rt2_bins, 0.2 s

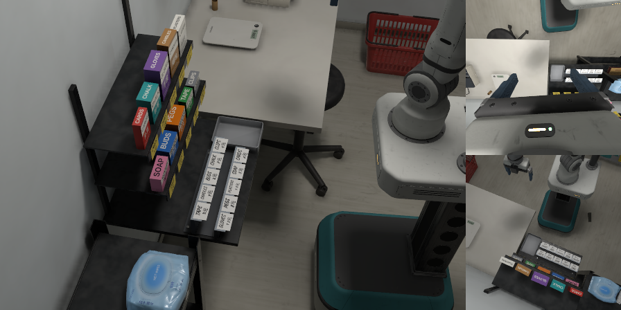R 332 -226 519, 0 0 -100, 0 100 0, 110. Camera 487 1201 1446, 6 -65 -76, -100 -9 0

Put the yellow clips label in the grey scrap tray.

0 128 128 128 128 128 128 7
